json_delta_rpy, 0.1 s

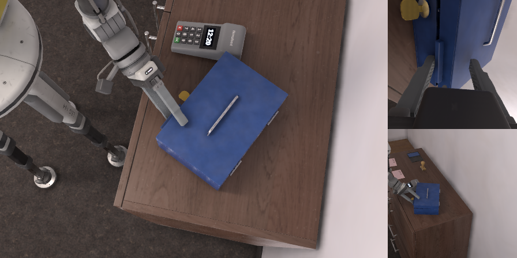R 490 -45 82, 62 -46 -64, 58 -28 76, 50. Camera 585 -287 902, -6 26 -96, 98 20 0

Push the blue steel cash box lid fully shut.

{"arm": {"position": {"x": -1.0, "y": -0.2, "z": -1.0}}}
